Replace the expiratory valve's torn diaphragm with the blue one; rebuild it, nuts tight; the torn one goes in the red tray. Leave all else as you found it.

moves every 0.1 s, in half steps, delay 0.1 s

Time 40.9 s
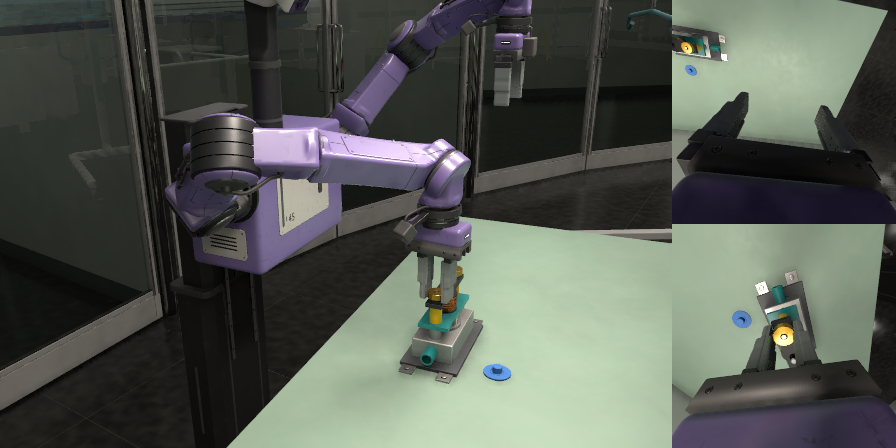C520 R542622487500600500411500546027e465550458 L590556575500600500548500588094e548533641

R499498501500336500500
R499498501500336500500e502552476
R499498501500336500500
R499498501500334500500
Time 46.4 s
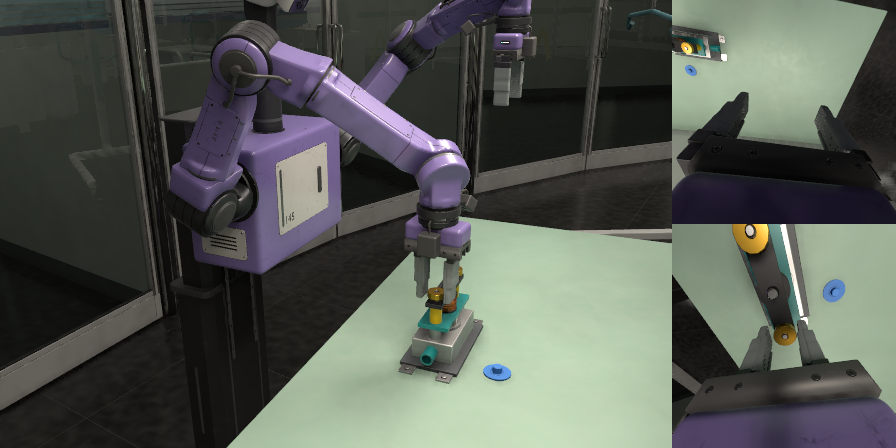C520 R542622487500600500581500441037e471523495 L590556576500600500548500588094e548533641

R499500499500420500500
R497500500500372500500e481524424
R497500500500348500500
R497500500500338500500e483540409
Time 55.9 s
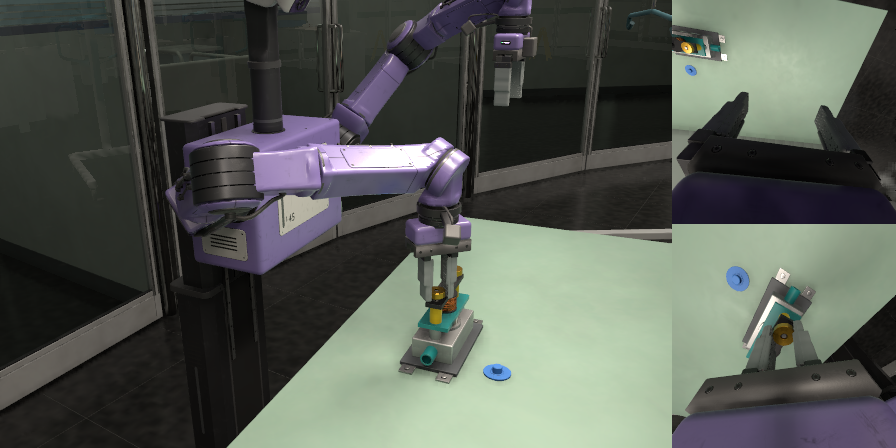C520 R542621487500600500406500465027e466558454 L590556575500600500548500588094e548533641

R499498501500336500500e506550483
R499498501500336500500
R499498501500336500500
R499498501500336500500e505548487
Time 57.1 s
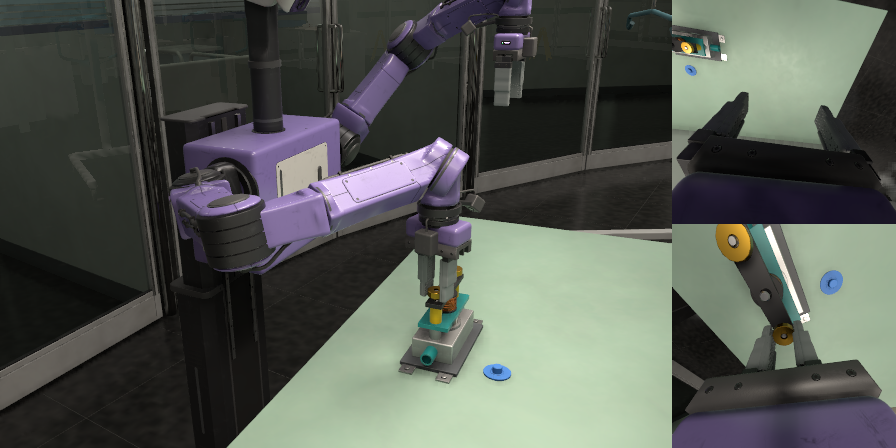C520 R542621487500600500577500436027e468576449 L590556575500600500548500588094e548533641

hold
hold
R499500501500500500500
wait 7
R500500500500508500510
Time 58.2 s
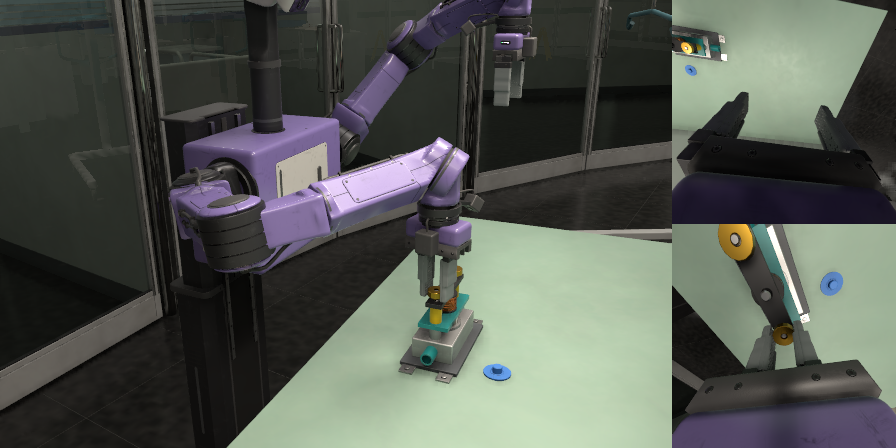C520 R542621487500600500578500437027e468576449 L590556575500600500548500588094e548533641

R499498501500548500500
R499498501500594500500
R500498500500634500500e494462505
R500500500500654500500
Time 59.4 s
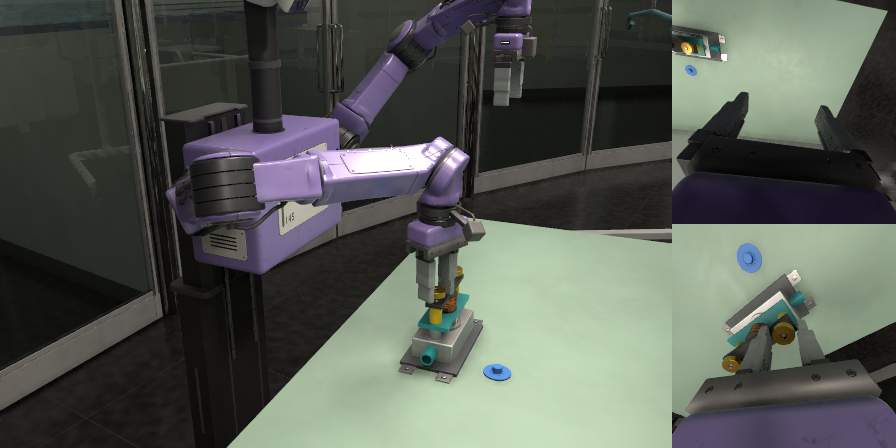C520 R542621487500600500416500446037e466561452 L590556575500600500548500588094e548533641

R500500500500664500500
R500500500500664500500
R500500500500666500500e496448528
R500498500500666500500
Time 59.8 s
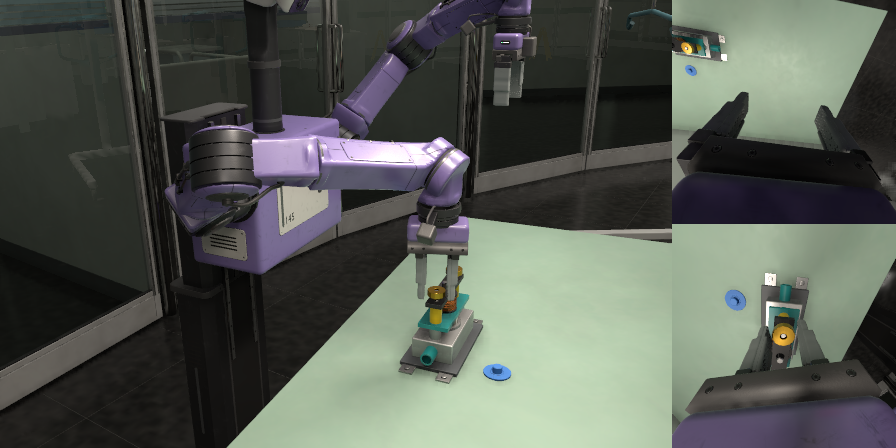C520 R542621487500600500404500527037e465554456 L590556575500600500548500588094e548533641

R500498500500666500500e499448534
R500498500500664500500
R499500499500664500500
R499500499500664500500e501444548
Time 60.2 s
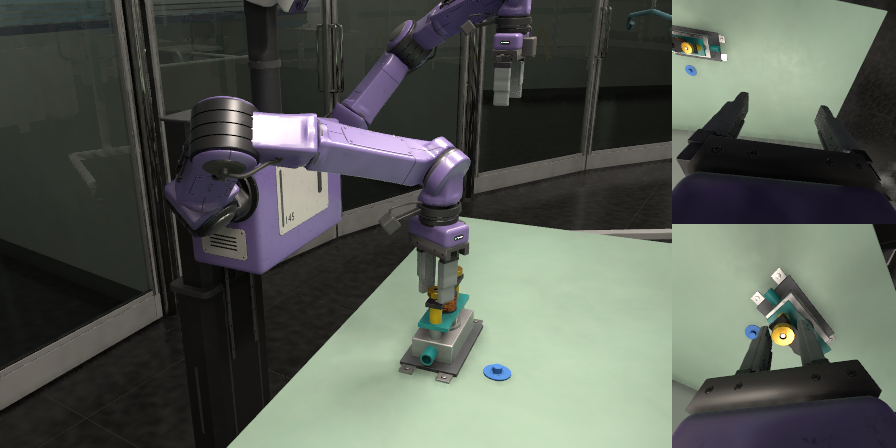C520 R542621487500600500456500590037e465546461 L590556575500600500548500588094e548533641

R499500499500664500500
R500498500500664500500
R500498500500664500500e507446562
R501498499500664500500
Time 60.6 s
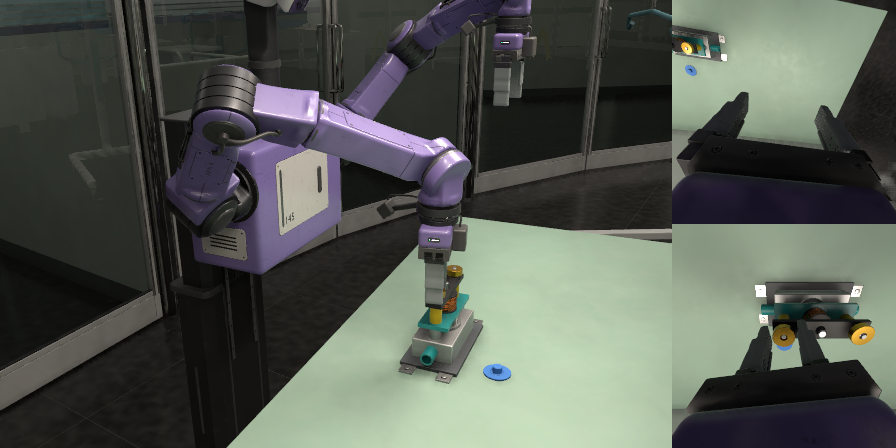C520 R542621487500600500537500593037e466537468 L590556575500600500548500588094e548533641

R500500500500664500500
R500500497500664500500e510452578
R499500499500664500500
R499498499499664499500e513462584
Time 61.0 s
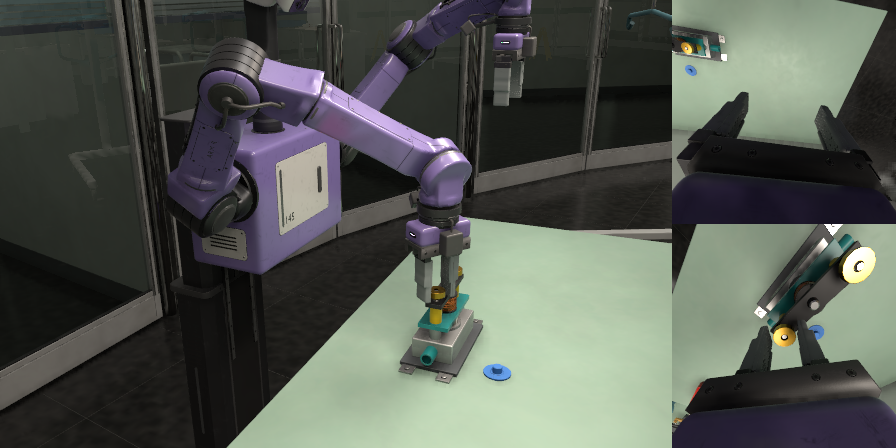C520 R542621487499600500597500525037e468528482 L590556575500600500548500588094e548533641

R500498500499664499500
R501498499500658500500
R501500499500618500500
R501498499500566500486
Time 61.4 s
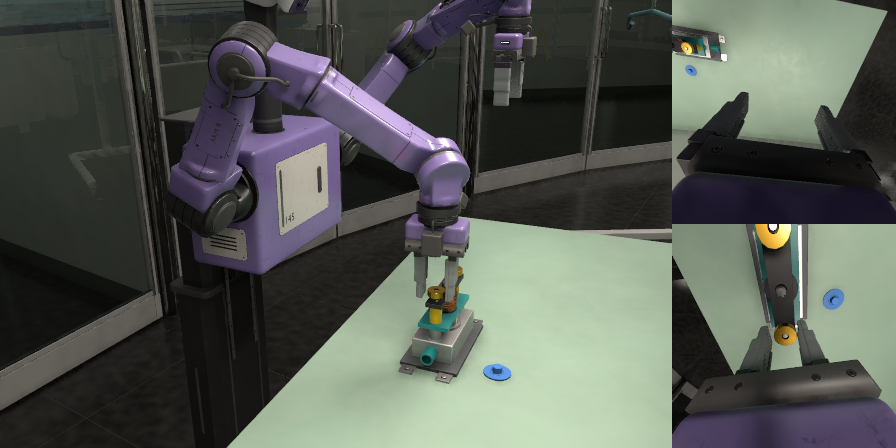C520 R542621487500600500589500455037e470524492 L590556575500600500548500588094e548533641

R500500500500488500500e498502489
R497500500500424500500
R497500500500378500500
R497500500500356500500e481528416
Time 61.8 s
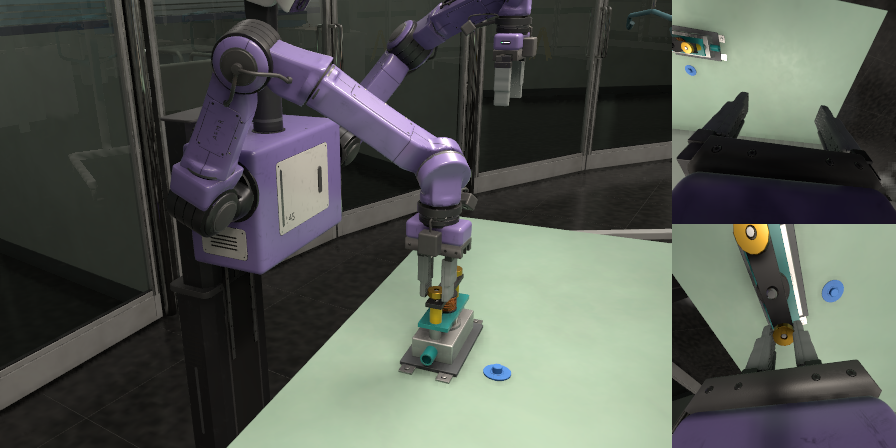C520 R542621487500600500589500455027e470523495 L590556575500600500548500588094e548533641

R497500500500348500500
R497500500500346500500
R497500500500344500500e486546415
R499500501500344500500
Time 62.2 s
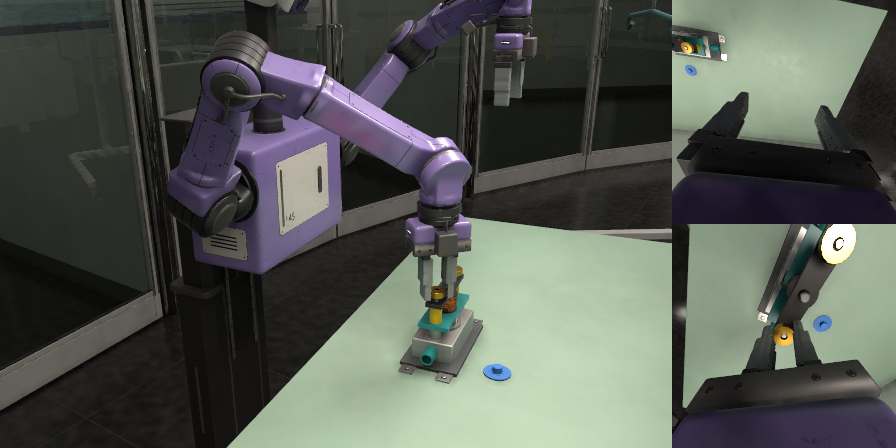C520 R542621487500600500596500529027e468527483 L590556575500600500548500588094e548533641

R499500501500344500500
R499498501501344501500e492556428
R499498501501344501500
R499498501500344500500
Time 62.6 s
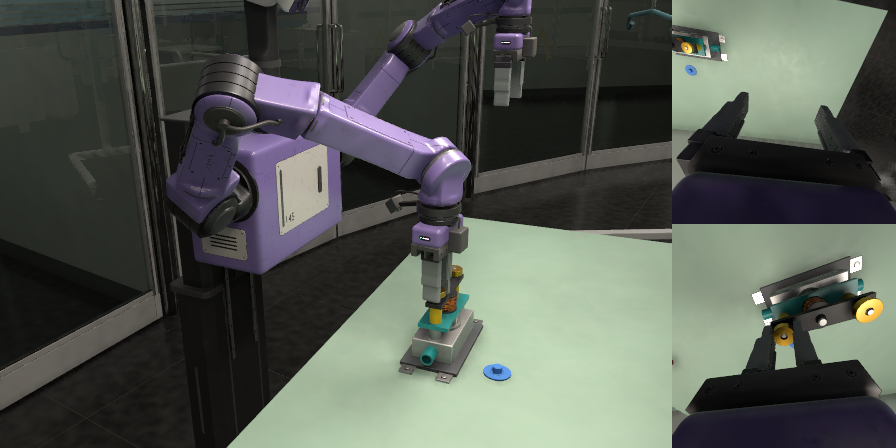C520 R542621487500600500547500588027e466534472 L590556575500600500548500588094e548533641

R499498501500344500500e495560442
R499498501500344500500
R499498501500344500500
R499498501500346500500e499558458
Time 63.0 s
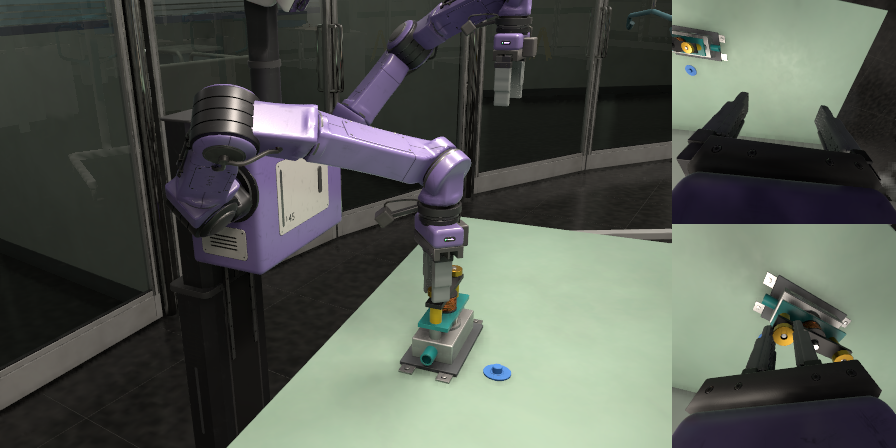C520 R542621487500600500460500592027e465544462 L590556575500600500548500588094e548533641

R499498501500346500500
R499498501500344500500
R499498501500342500500e501554469
R499496501500340500500
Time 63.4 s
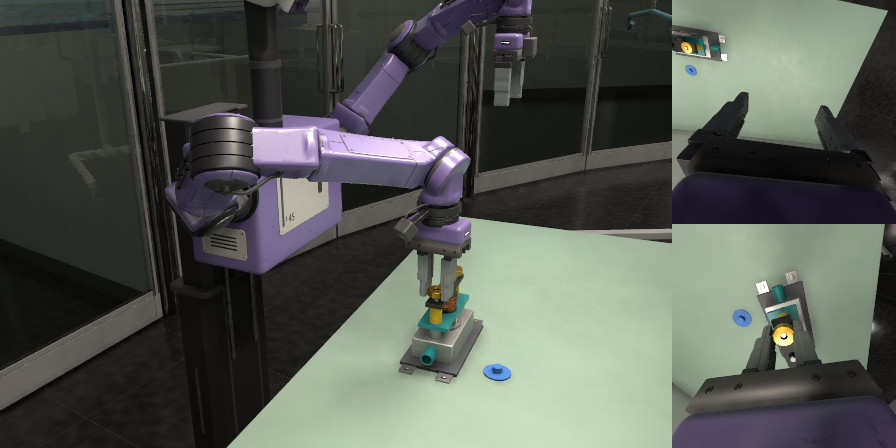C520 R542621487500600500411500545027e465550458 L590556575500600500548500588094e548533641

R499496501501338501500
R499496501501336501500e504550477
R499494501500336500500
R500496500500344500500
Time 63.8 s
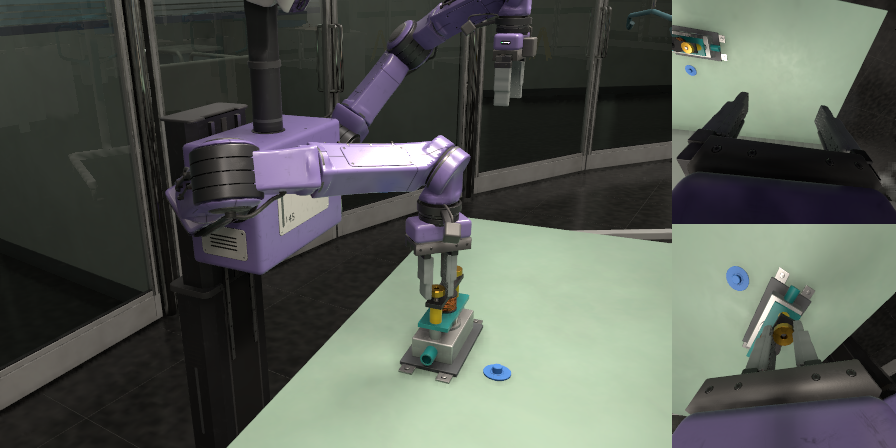C520 R542620487500600500406500465027e466558454 L590556575500600500548500588094e548533641

R500496500500382500500
R500498500500428500500
hold
hold
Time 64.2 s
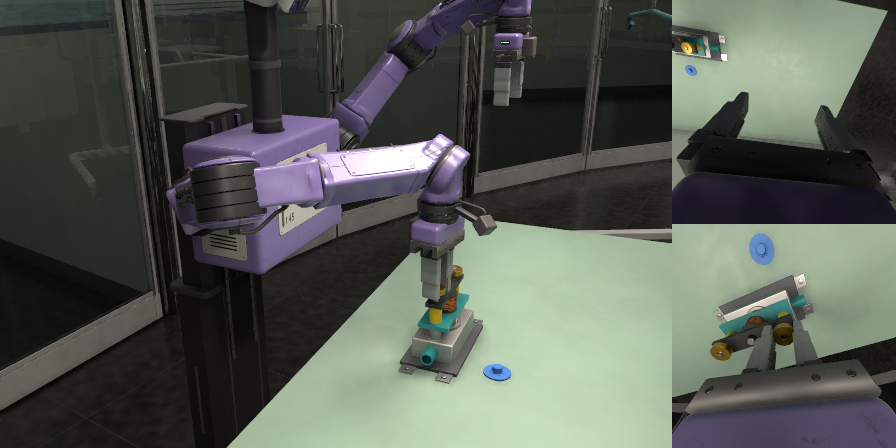C520 R542620487500600500442500419027e466563452 L590556575500600500548500588094e548533641

hold
hold
R499476501500510500500e499494501
R499454501500520500500
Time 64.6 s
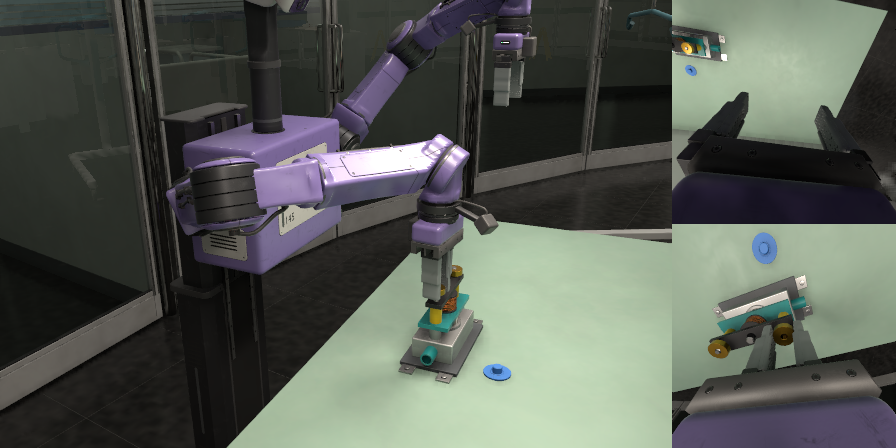C520 R542620487500600500444500417027e466563452 L590556575500600500548500588094e548533641

R494434500500530500500
R483432499500534500500
R450442500500536500500
R418460500500536500500
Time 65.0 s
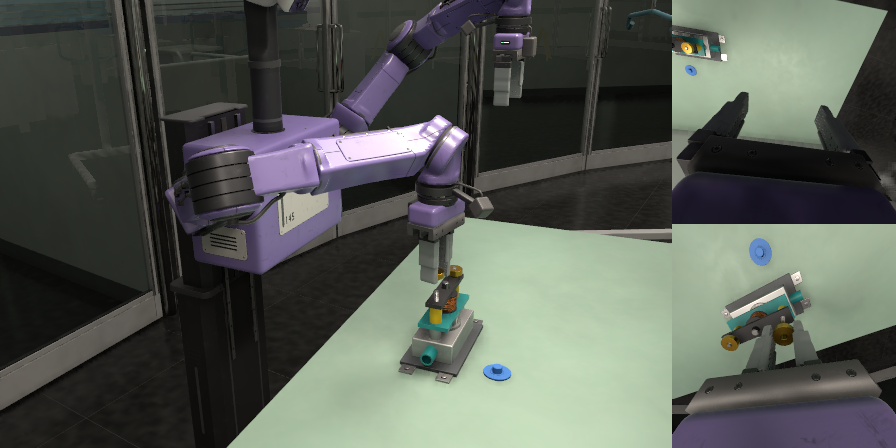C520 R541611487500600500433500425027e465560453 L590556575500600500548500588094e548533641

R388486501500536500500
R374514500501536501500e392520473
R383556501501536501500
R402594501501536501500
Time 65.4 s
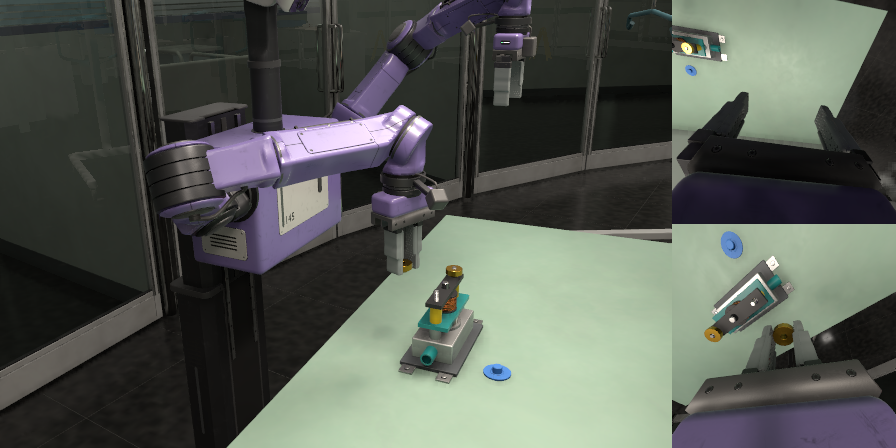C520 R526609487501600500421501439027e453558451 L590556575500600500548500588094e548533641

R431624502500536503500
R450642503501536501500
R469648502501536501500
R480648502500536500500e499558484
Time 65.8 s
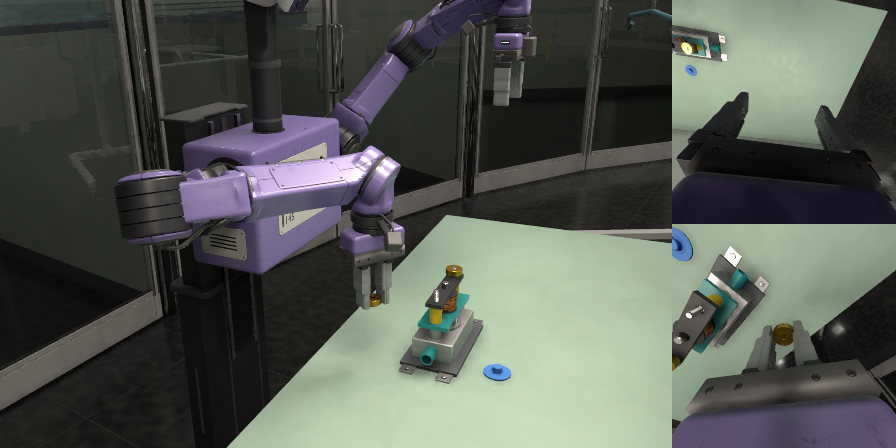C520 R515627487500600500411500455027e443565447 L590556575500600500548500588094e548533641

R487630501500526500500e509548489
R491608503
R496576501
R499550501
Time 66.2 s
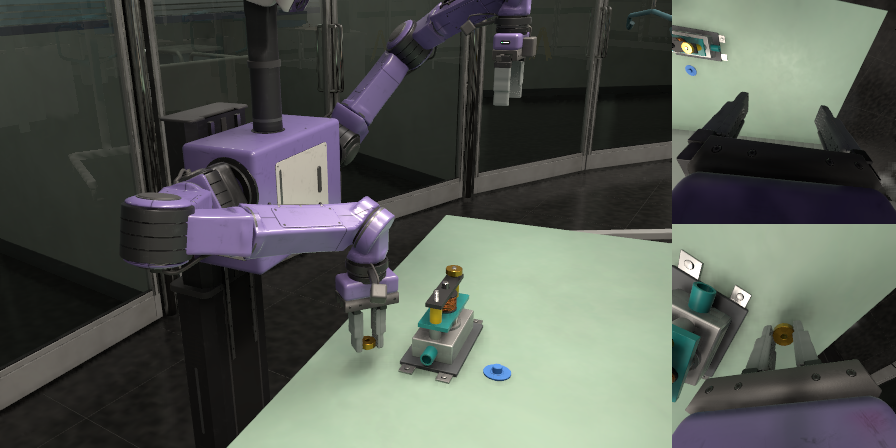C520 R513646487499600500406500467027e443573445 L590556575500600500548500588094e548533641

R499528501
hold
hold
hold
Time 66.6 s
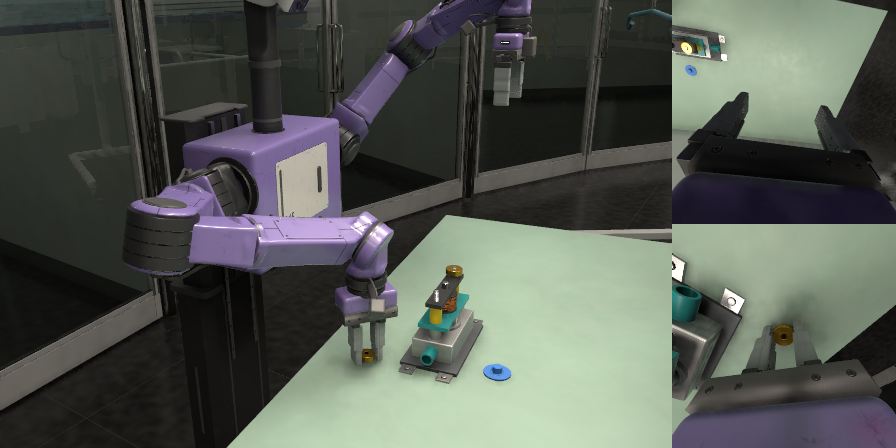C520 R513651488500600500405500467027e444575445 L590556575500600500548500588094e548533641

hold
R500500500500500500519
hold
hold
hold
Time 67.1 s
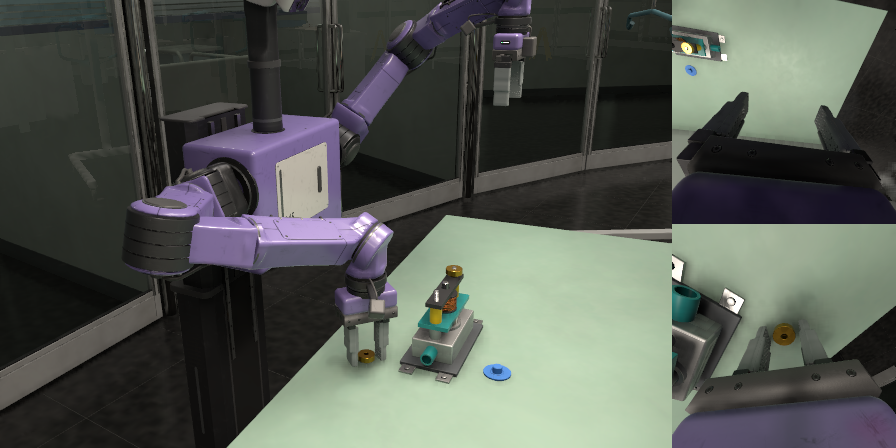C520 R513651488500600500405500467046e444575445 L590556575500600500548500588094e548533641

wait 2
R501472501500516500500
R504442502500534500500
R508404503500548500500
R514376509500554500500e498448513
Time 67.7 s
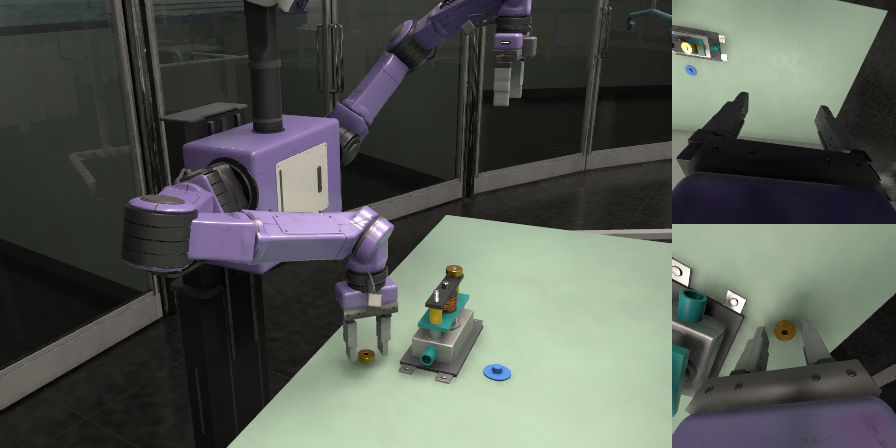C520 R513647488500600500403500476046e444574445 L590556575500600500548500588094e548533641

R528362518500556500500
R542358527500556500500
R565372537500558500500
R586390551500558500500
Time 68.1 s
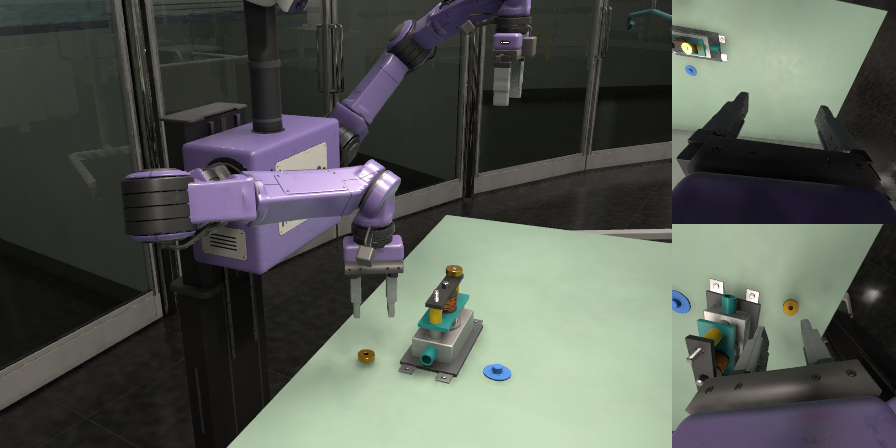C520 R517627490500600500400500504046e445565447 L590556575500600500548500588094e548533641

R607424564500558500500e611416560
R622452572500556500500e628430569
R631480578500556500500e635448576
R633500578501556499500e635464582
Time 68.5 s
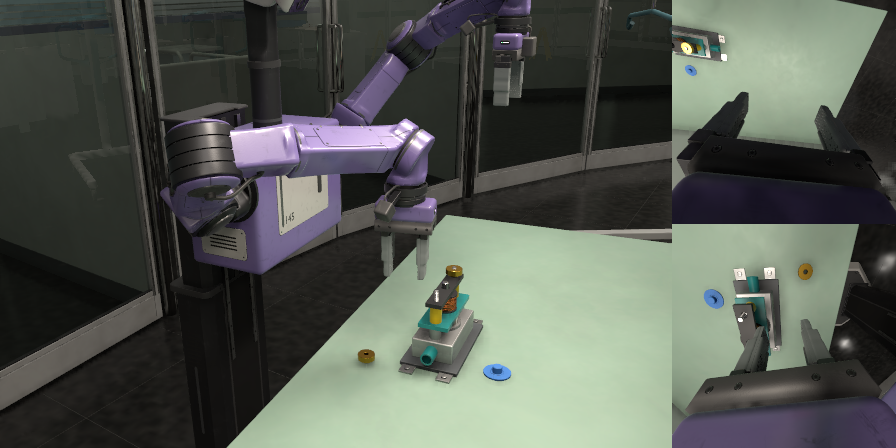C520 R533615498500600499406500533046e459552455 L590556575500600500548500588094e548533641

R622520572501558499500e621480579
R601534561501558499500e601492570
R569540542501558499500e569498550
R539540521500554497500
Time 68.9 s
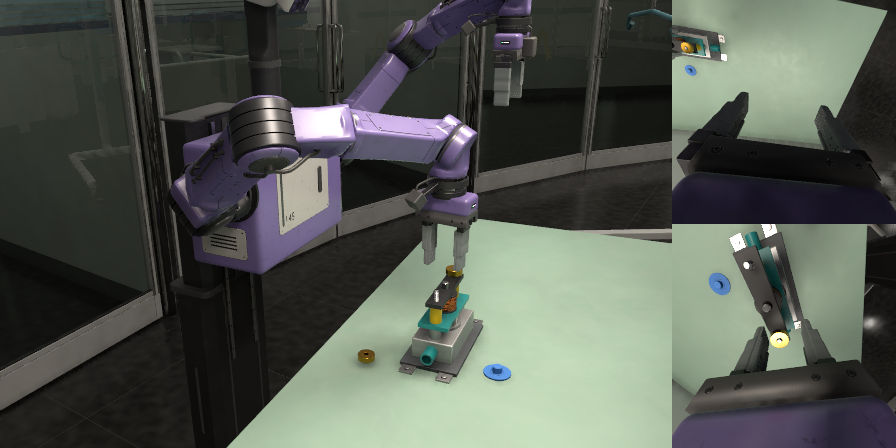C520 R550617509499600500419499559046e478547467 L590556575500600500548500588094e548533641

R518530508500540497500
R506520500
hold
R500504500500504500500
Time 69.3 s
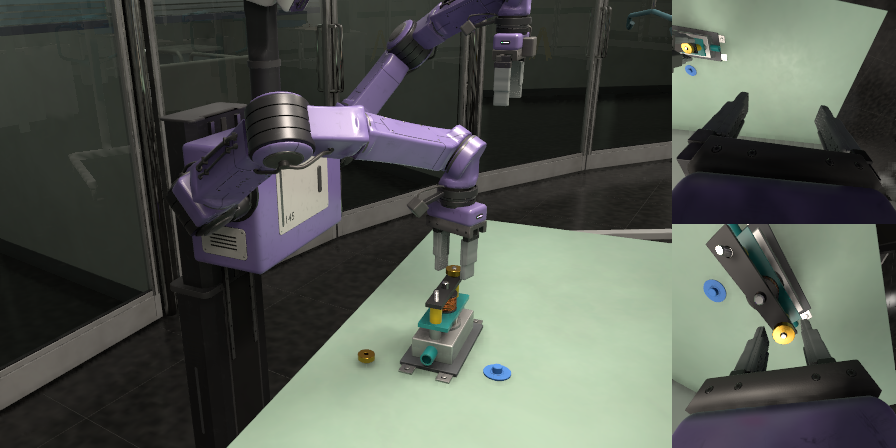C520 R554622511500600500433500574046e483546471 L590556575500600500548500588094e548533641

hold
hold
hold
R499500499500500500475
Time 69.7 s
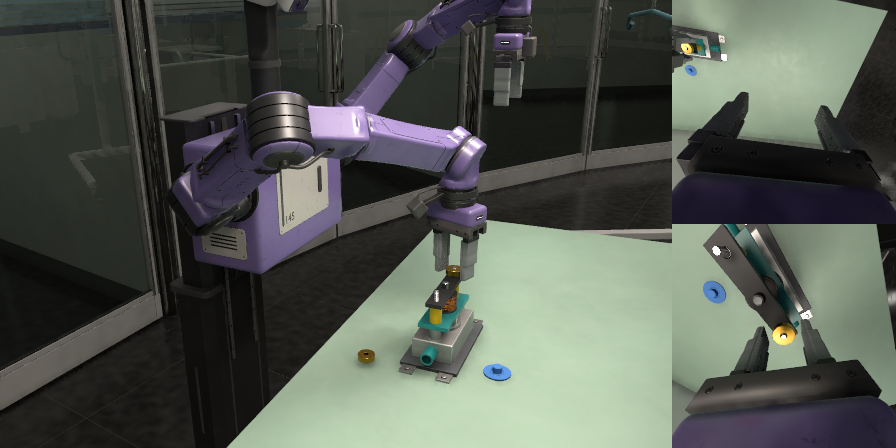C520 R554622511500600500434500575046e483546471 L590556575500600500548500588094e548533641

hold
hold
hold
R499500501500492500500
R499500501500458500500
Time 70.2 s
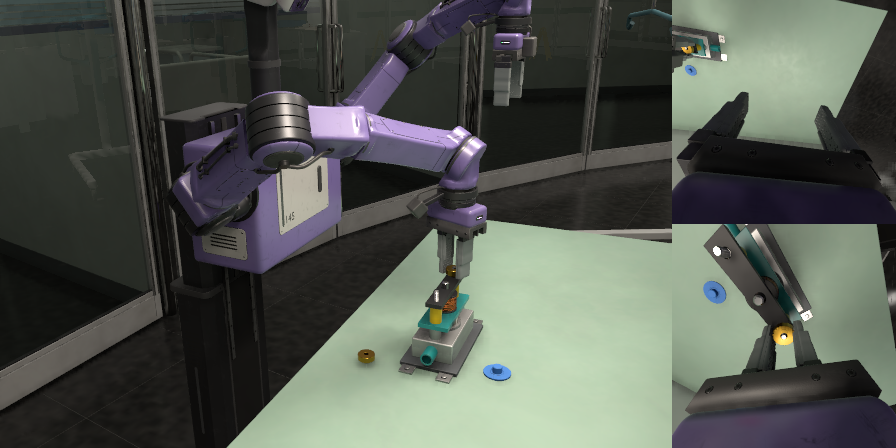C520 R554622510500600500434500575027e483546471 L590556575500600500548500588094e548533641

R499500501500416500500e504534477
R499500501500378500500
R499500501500360500500
R499500501500352500500e508558468
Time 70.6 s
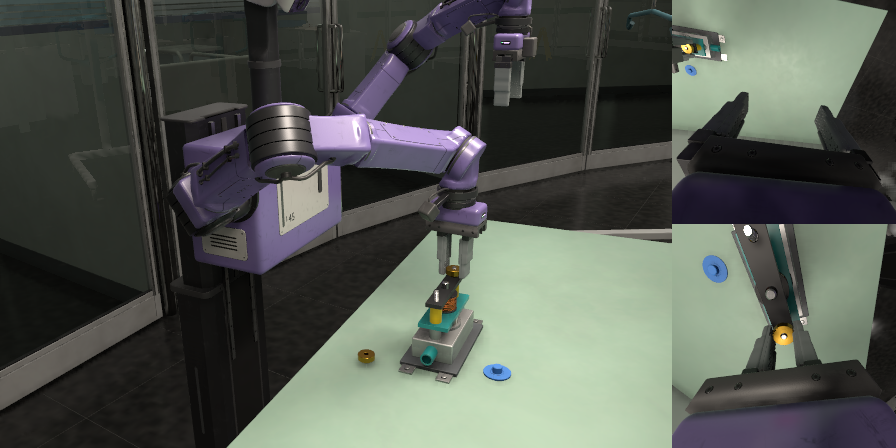C520 R554622510500600500410500544027e483550469 L590557575500600500548500588094e548533641

R499500501500350500500
R499500501500348500500
R499500501500348500500e511560476
R499498501500348500500
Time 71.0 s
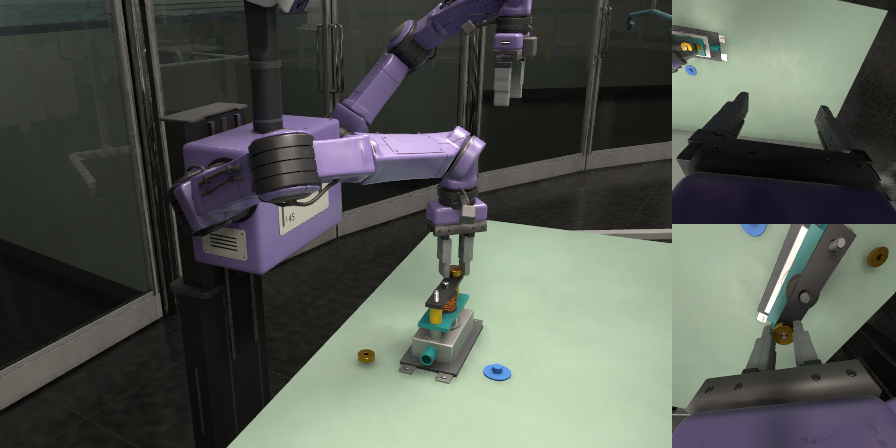C520 R554622510500600500404500471027e484557464 L590556575500600500548500588094e548533641

R499498501500348500500
R499498501500348500500e509558483
R499498501500348500500
R499498501500350500500
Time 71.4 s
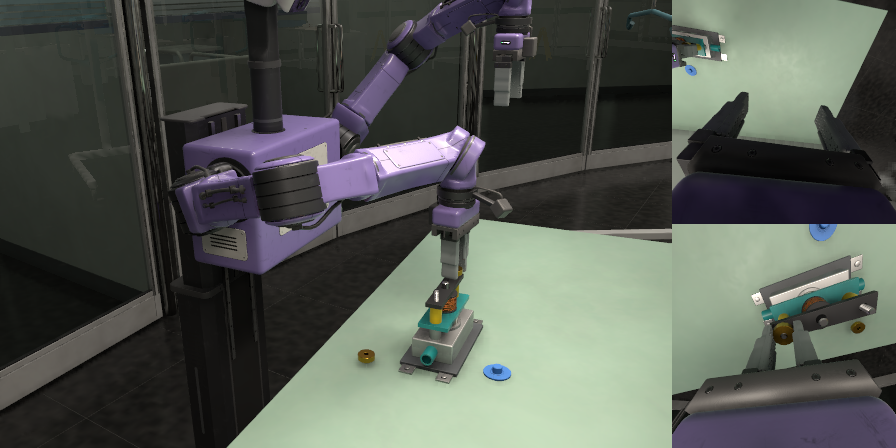C520 R554622510500600500452500412027e486565462 L590556575500600500548500588094e548533641

R499498501500350500500e509556492
R499498501500350500500
R499498501500350500500
R499498501500350500500e509556497
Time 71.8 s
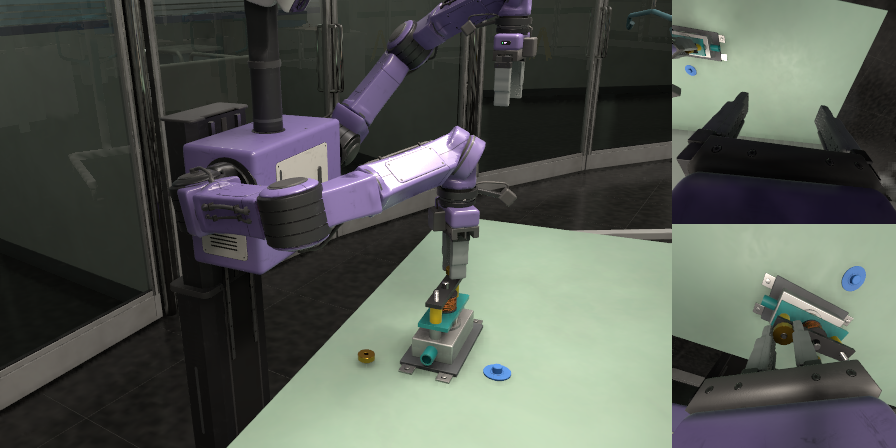C520 R554622510500600500526500403027e487574460 L590557575500600500548500588094e548533641

R499498501500356500500
R500498500500392500500
R499498501500434500500
hold
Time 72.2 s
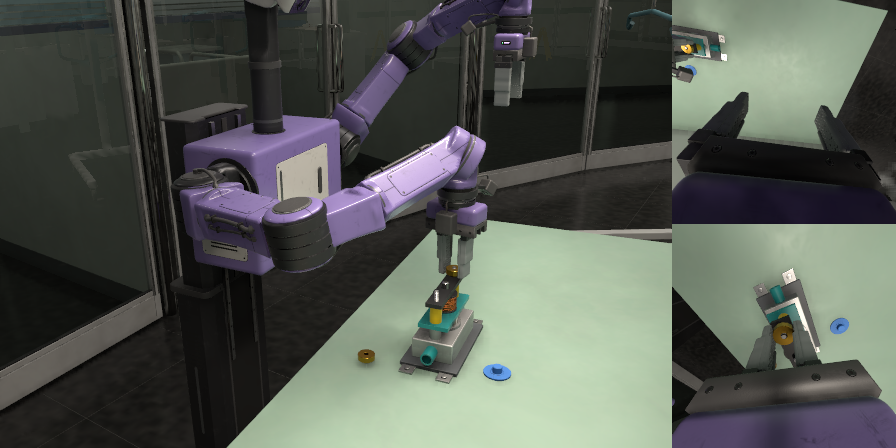C520 R554622510500600500581500442027e488581460 L590556575500600500548500588094e548533640

hold
R499498501500496500500
hold
hold
R499498501500546500510e500490500
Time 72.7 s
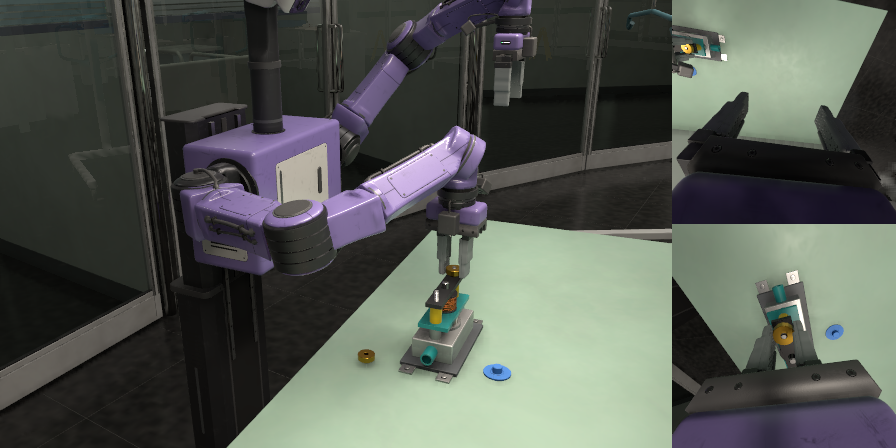C520 R554622510500600500586500448027e489582460 L590556575500600500548500588094e548533640

R499498501500592500500
R500500500500634500500
R500502500500654500500e489446500
R501500499500662500500
